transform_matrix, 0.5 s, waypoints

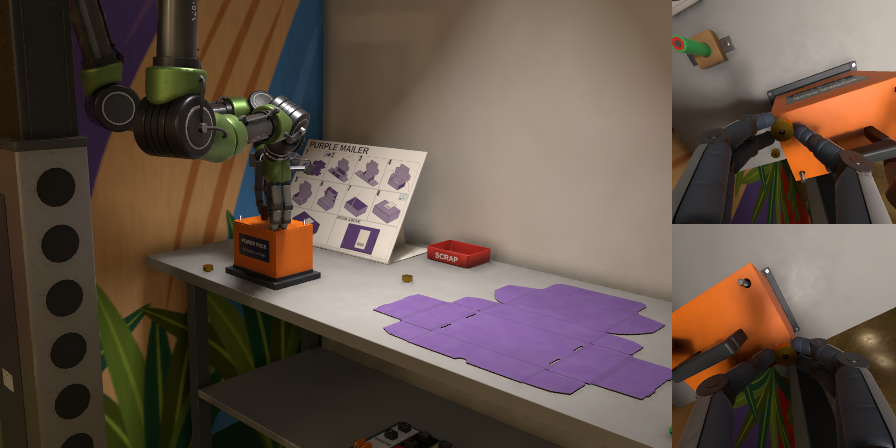R 384 -63 946, -1 -1 -100, -38 -92 1, 19, tips 0 -19 146, 12 17 146, -12 18 146. L 461 63 945, 0 0 -100, -41 -91 0, 20, tips 0 19 145, 12 -18 146, -12 -17 146. Base. Camera -584 -1236 1285, 68 70 -22, 72 -70 1
right matrix: 0.924 -0.382 -0.008 0.384 -0.382 -0.924 -0.011 -0.063 -0.003 0.013 -1.000 0.946; gripper: 0.019; thumb: 0.000 -0.019 0.146; index: 0.012 0.017 0.146; middle: -0.012 0.018 0.146
left matrix: 0.911 -0.412 0.004 0.461 -0.412 -0.911 0.003 0.063 0.002 -0.004 -1.000 0.945; gripper: 0.020; thumb: 0.000 0.019 0.145; index: 0.012 -0.018 0.146; middle: -0.012 -0.017 0.146
base: 0.000 0.000 0.000

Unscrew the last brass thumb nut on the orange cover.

right matrix: 0.851 -0.525 0.001 0.384 -0.525 -0.851 0.000 -0.062 0.001 -0.001 -1.000 0.947; gripper: 0.001; thumb: 0.000 -0.007 0.141; index: 0.012 0.006 0.142; middle: -0.012 0.009 0.143
left matrix: 0.834 -0.552 -0.003 0.461 -0.552 -0.834 -0.001 0.062 -0.002 0.003 -1.000 0.945; gripper: 0.000; thumb: 0.000 0.006 0.140; index: 0.012 -0.007 0.143; middle: -0.012 -0.005 0.143
